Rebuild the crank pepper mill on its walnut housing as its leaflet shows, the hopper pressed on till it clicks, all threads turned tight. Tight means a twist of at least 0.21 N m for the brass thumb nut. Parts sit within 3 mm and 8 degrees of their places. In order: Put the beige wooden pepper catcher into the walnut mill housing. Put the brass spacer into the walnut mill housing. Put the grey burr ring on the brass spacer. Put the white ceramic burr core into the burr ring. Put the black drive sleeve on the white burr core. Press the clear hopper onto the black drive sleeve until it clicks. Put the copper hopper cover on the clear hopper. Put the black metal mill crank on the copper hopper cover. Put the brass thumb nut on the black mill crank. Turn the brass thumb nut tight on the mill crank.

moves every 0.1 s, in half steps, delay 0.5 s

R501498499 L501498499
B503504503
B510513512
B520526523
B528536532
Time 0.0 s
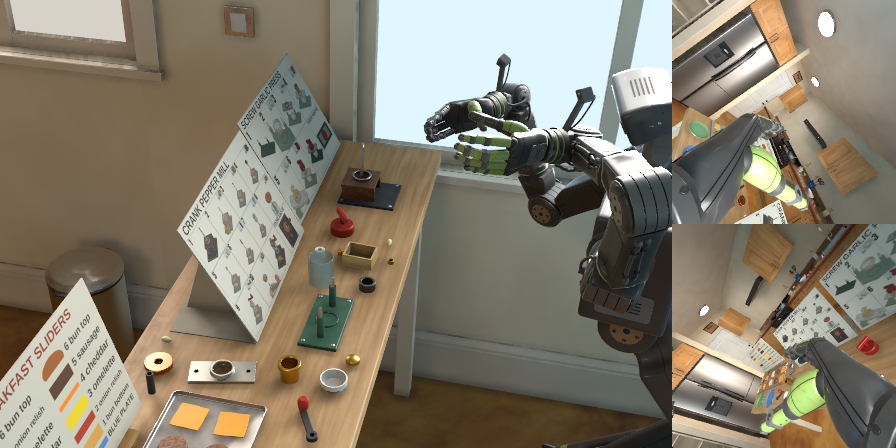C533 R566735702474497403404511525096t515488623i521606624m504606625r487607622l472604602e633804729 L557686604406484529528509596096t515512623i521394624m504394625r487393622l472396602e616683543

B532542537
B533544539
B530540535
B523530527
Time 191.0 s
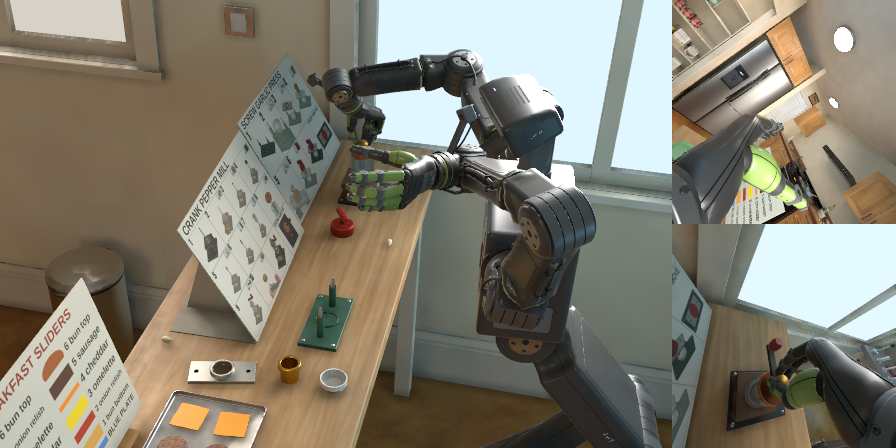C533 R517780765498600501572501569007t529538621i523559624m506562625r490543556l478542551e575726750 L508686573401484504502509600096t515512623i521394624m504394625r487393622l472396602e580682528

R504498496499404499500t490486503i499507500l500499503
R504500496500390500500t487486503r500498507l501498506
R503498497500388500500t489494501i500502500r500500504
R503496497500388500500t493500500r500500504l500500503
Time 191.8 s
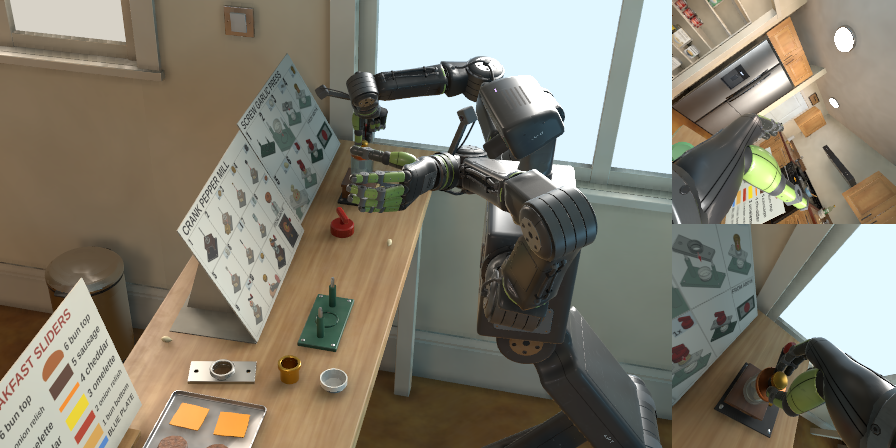C533 R518779763498600499513501599031t522524624i523570625m506570625r490541560l478540555e590734755 L508686572401484504502509600096t515512623i521394624m504394625r487393622l472396602e580682528

R500498500499398501500r500499501
R500498500499432501500
R499498499
R497498497500494500500
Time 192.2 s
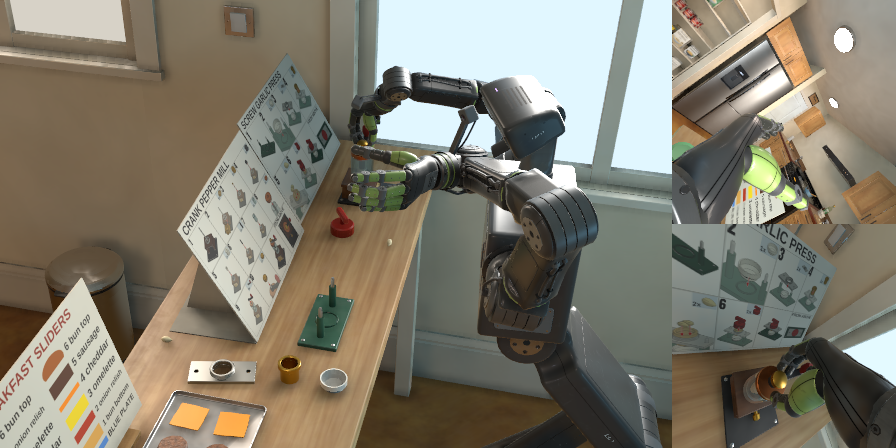C533 R519779764499600499428500570031t515524624i524570626m506570625r490541565l479539559e610755756 L509686572401484504502509600096t515512623i521394624m504394625r487393622l472396602e580682528

hold
hold
hold
hold
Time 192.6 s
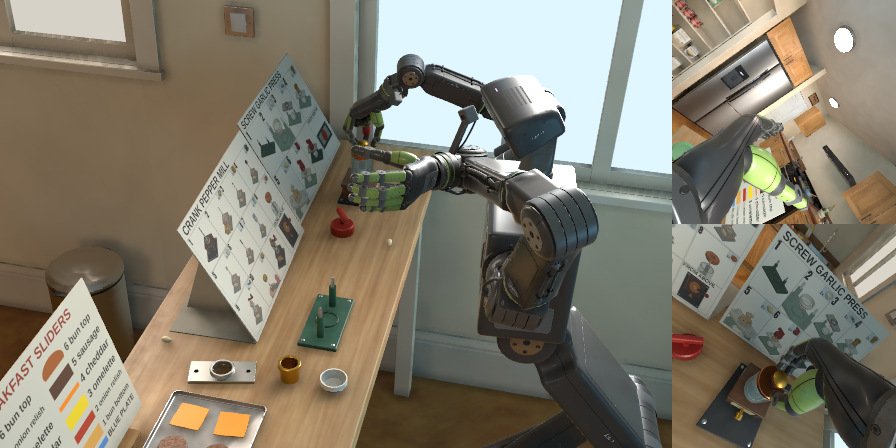C533 R519779764499600499402499517031t515524624i524570626m506570625r490540566l479539559e613758755 L509686572401484504502509600096t515512623i521394624m504394625r487393622l472396602e580682528

hold
R500500500
hold
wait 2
R497498494500502500500t500505500i500494500m500495500
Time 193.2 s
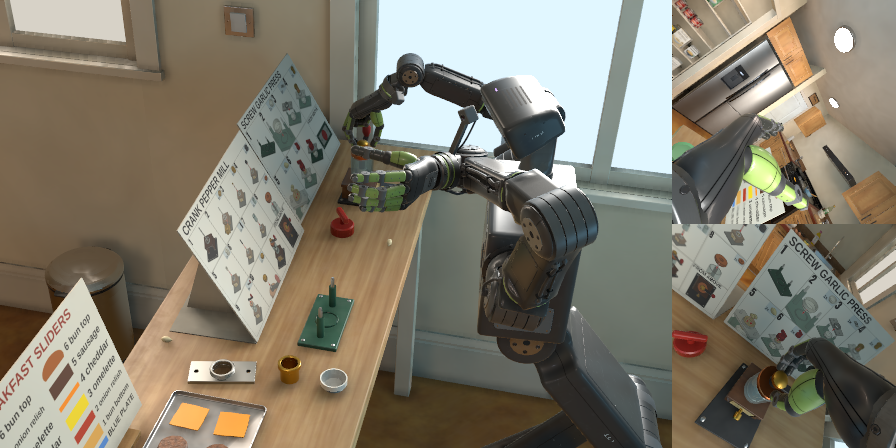C533 R519779764498600499401499516031t515524624i524570626m506570625r490540566l479539559e613758755 L509686572401484504502509600096t515512623i521394624m504394625r487393622l472396602e580682528

R496498493
R496496496500504500500t500505500i500493500
R497498497500508500500t500505500i499499499m500501500
R500498497500516500500t500501500i499497500m500499500
R500498497500528500500t501510497i499494498m500495498r500500499l500500499
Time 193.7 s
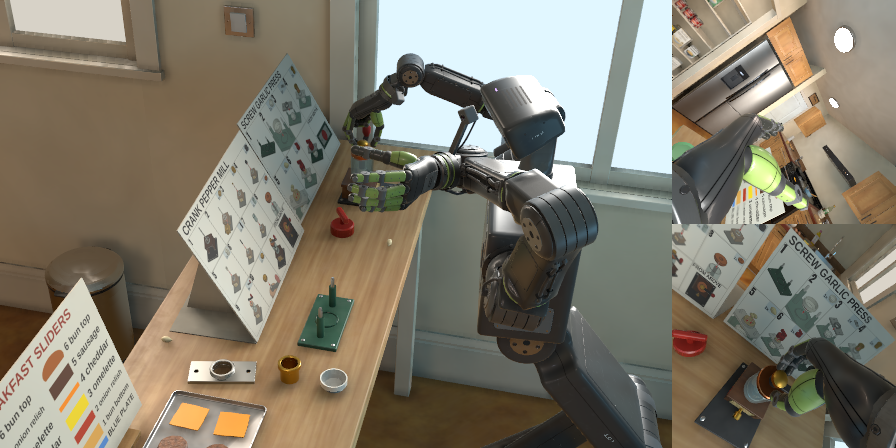C533 R519779764498600499401499517030t515525625i524569626m506569625r490540566l479539559e613758755 L509686572401484504502509600096t515512623i521394624m504394625r487393622l472396602e580682528

R499498499501548499500t502518494i499488497m500490496r500500497l500500497
R499498499501562499500l501500497
R499496499501546501500t504517495m500491497r500500497
R500496500t507520494i497489497m500489497r500500497l501501498
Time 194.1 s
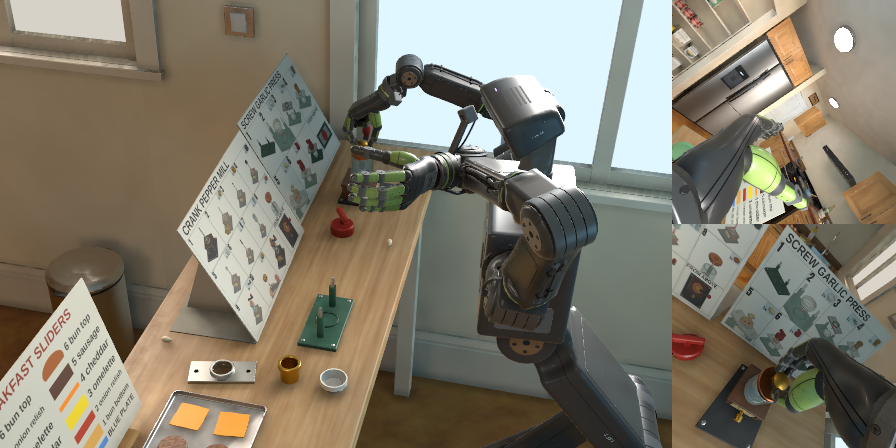C533 R518779764498600498403499524023t515529625i524566626m506567625r490540566l479539559e612758755 L508686572401484504502509600096t515512623i521394624m504394625r487393622l472396602e580682528

Rt509522492i497489496m499488495l500500498
Rt510525491i497488496m499487495r500500497l500500498
R500496500499504499500r500500497l500500498
R500496500499522499500t511525491i497487496l500501498
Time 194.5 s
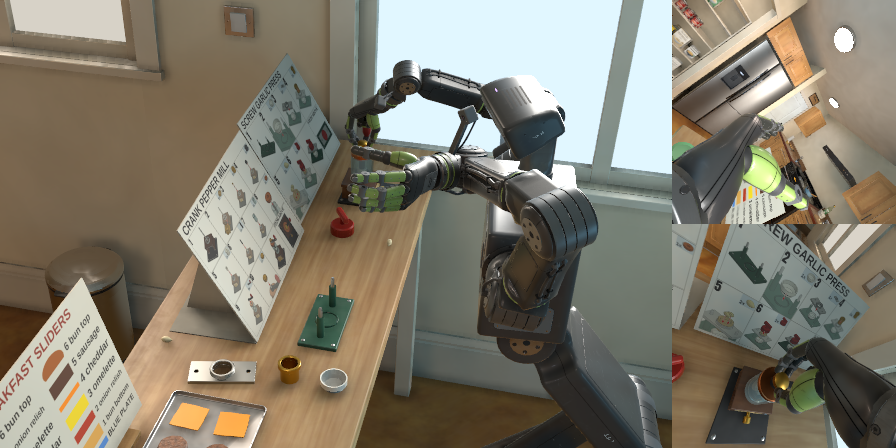C533 R518779763498600499417499556019t510530624i525562625m506566625r490540563l479539556e611755755 L508686572401484504502509600096t515512623i521394624m504394625r487393622l472396602e580682528

R500496500500542500500r500501498l500501498
R501496499500552500500
R503498500501550499500
R504498502501532499500t506524491i496489496m499485494r499501498l500501499
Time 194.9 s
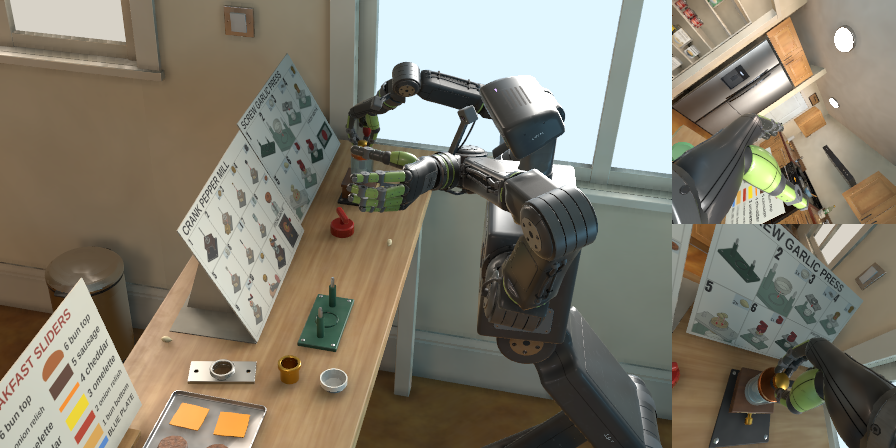C533 R518779763498600499418499557018t510531624i525562625m506566625r490540560l479540554e611755755 L508686572401484504502509600096t515512623i521394624m504394625r487393622l472396602e580682528

hold
Rt501520492m499483493l500501499
Rt498518493r500502499
R510498504t498514495i499493497m500487495r500501500
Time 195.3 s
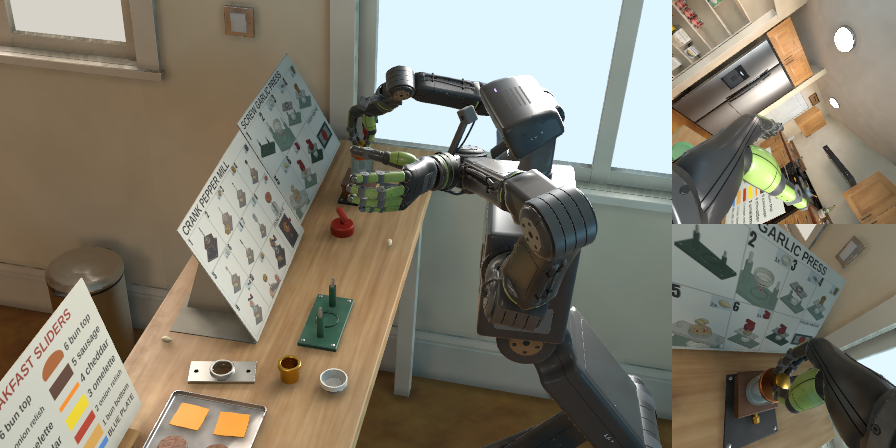C533 R517779763498600499440499580018t515531624i525560625m506567626r491541558l479541552e606751756 L508686572401484504502509600096t515512623i521394624m504394625r487393622l472396602e580682528

Rt499505498i500498499m500496498
Rt500499500i500501500m500501500r500499500
Rt500497500i500503500m499503500r500499500
Rt499496500i499504500m499505500
Rt495482501i499518500m500516500r500499504l500500503
Rt493480500i500520499m500511500l501498505
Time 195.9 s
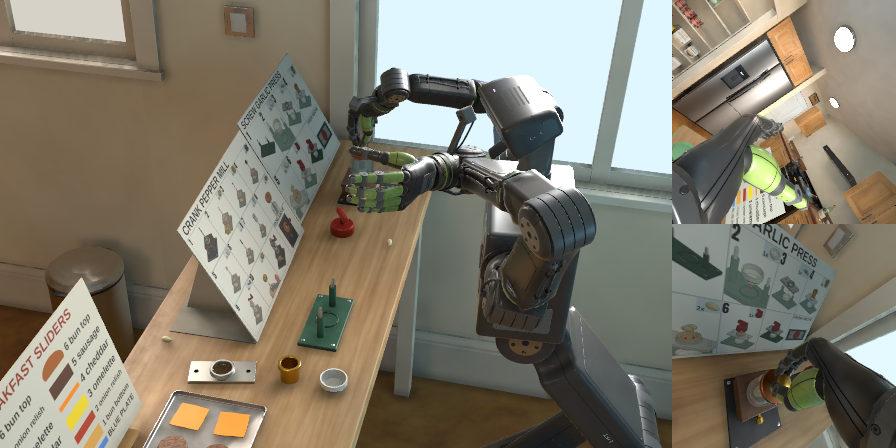C533 R517779763498600500444499583014t521534623i524559625m506567626r490543556l478542551e605750756 L508686572401484504502509600096t515512623i521394624m504394625r487393622l472396602e580682528

Rt493483500i499517499m501506500r500499507l501497505
Rt496494500i500504500l501498504
Rt499501500i500497500r500500504l500500503
Rr500500502l500500502
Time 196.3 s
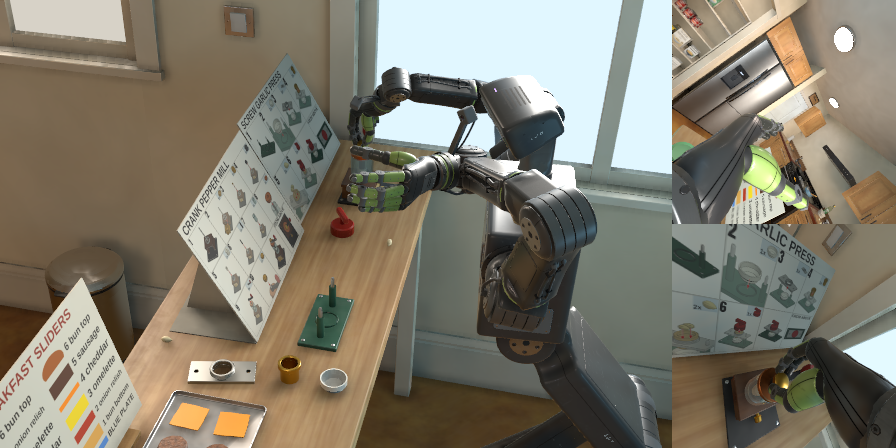C533 R518779763498600500445499583022t522531624i524564626m506570626r490542556l478542551e606750756 L508686572401484504503509600096t515512623i521394624m504394625r487393622l472396602e580682528

Rr500500502l500500502
R497496497
R494488494
R492480491501498501500r500500501
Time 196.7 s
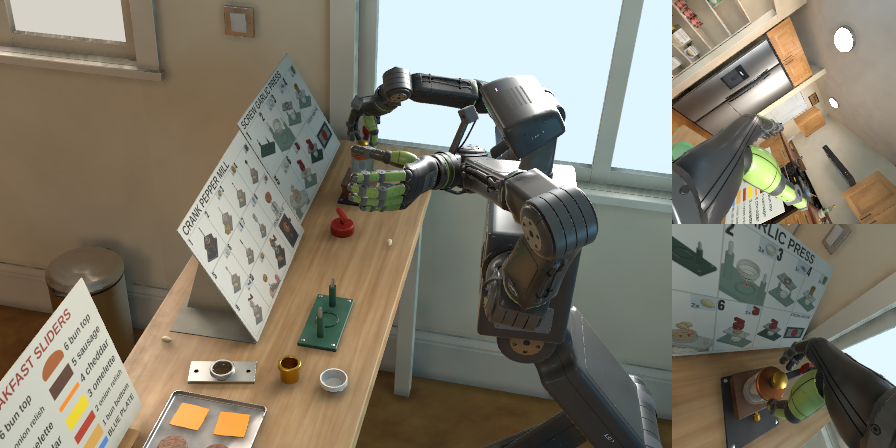C533 R518779764498600499445499583055t515512624i523584625m506580626r490540563l479539556e606750756 L509686573401484504503509600096t515512623i521394624m504394625r487393622l472396602e580682528

R493468493
R500458497
R518448505496500504500
R541444514491500511500
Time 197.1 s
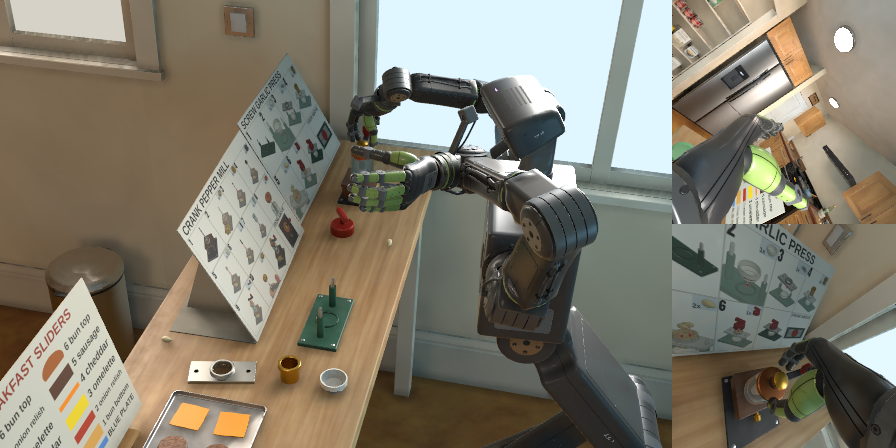C533 R518779763498600499445500583050t515514624i524579625m507580626r490540565l479539559e605750756 L509686572401484504502509600096t515512623i521394624m504394625r487393622l472396602e580682528

R567444524487500518500
R586446529485500519500e554570487
R596454530484502521500e550574483
R596464530484500521500e549566478
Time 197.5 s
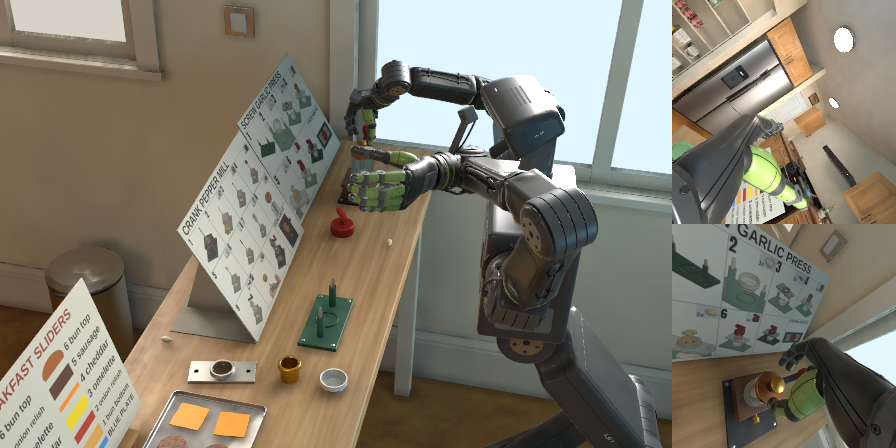C533 R517772763497600500444499583050t515514624i524579625m507580626r490540566l479539559e605748756 L508686572401484504502509600096t515512623i521394624m504394625r487393622l472396602e580682528

R588474529487500518500e550548477
R574480526490500515500
R559490521491500511500
R545496515491500508500e527516485
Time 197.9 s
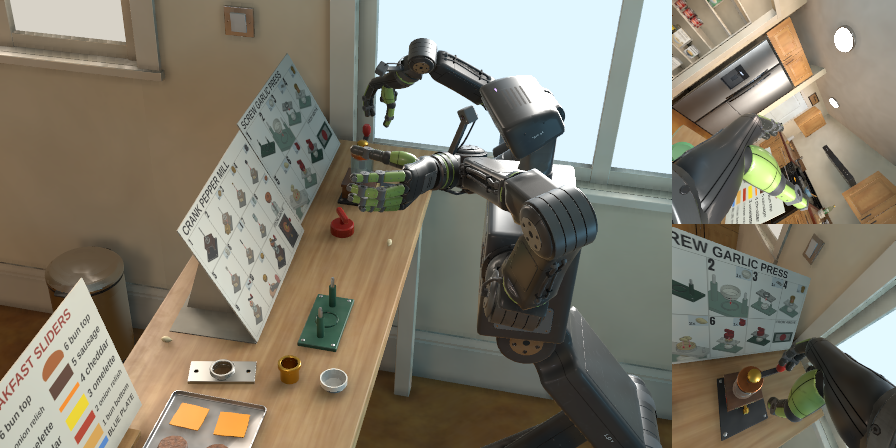C533 R532760768483598490444499583050t515514624i524579625m507580626r490540566l479539559e615761754 L509686572401484504503509600096t515512623i521394624m504394625r487393622l472396602e580682528

R524500508e521504491
Re510500496
R496498498500500500500
hold
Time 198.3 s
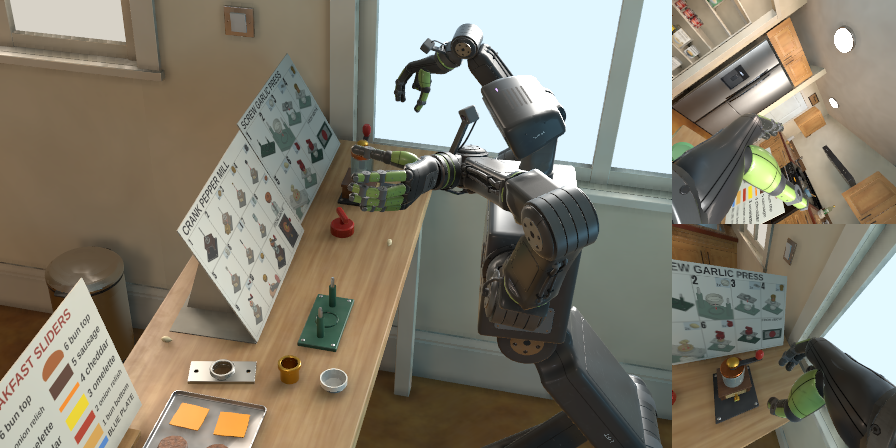C533 R549756773471594482445499583050t515514624i524579625m507580626r490540566l479539559e623769750 L509686572401484504502509600096t515512623i521394624m504394625r487393622l472396602e580682528

hold
hold
hold
hold
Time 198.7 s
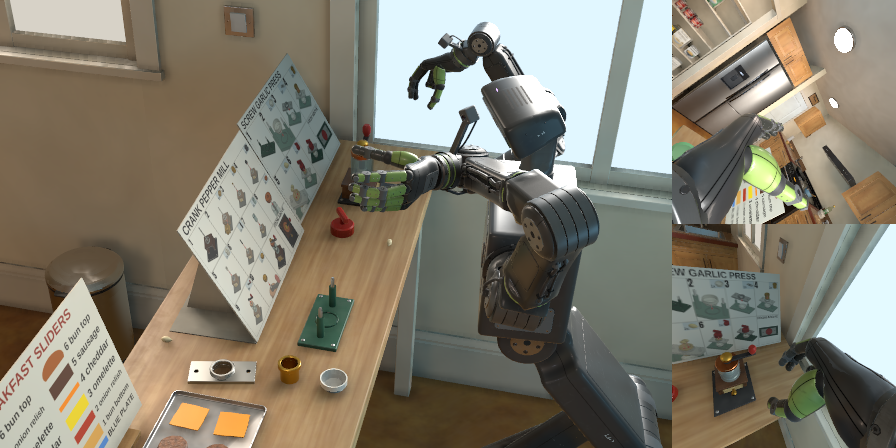C533 R555755775467592478445500583050t515514624i524579625m507580626r490540566l479539559e627771748 L509686572401484504502509600096t515512623i521394624m504394625r487393622l472396602e580682528

R497498497
hold
hold
hold
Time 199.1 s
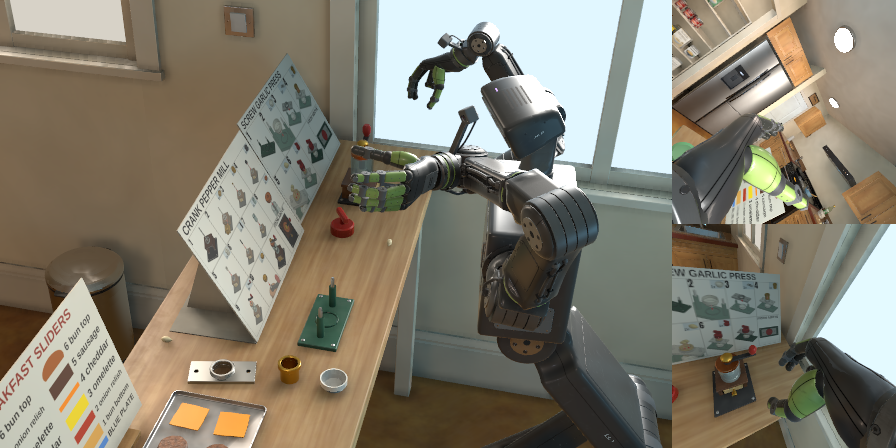C533 R555755775467592478445500583050t515514624i524579625m507580626r490540566l479539559e627771748 L509686572401484504502509600096t515512623i521394624m504394625r487393622l472396602e580682528

hold
hold
hold
hold
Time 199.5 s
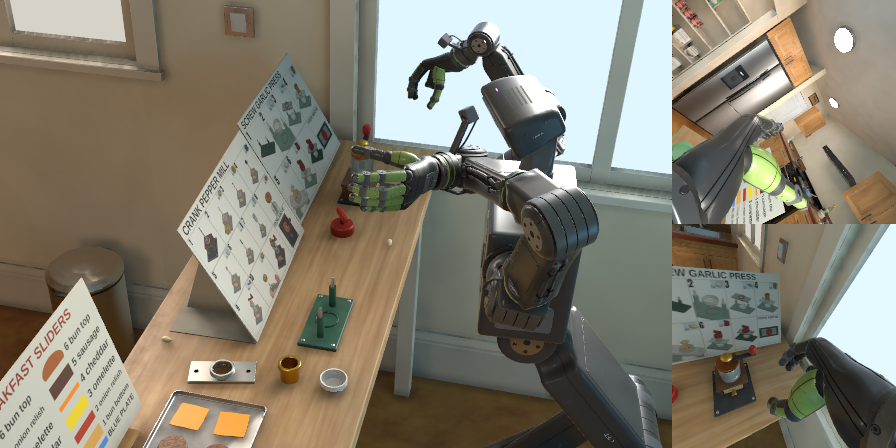C533 R555755775467592478445500583050t515514624i524579625m507580626r490540566l479539559e627771748 L509686572401484504502509600096t515512623i521394624m504394625r487393622l472396602e580682528

done
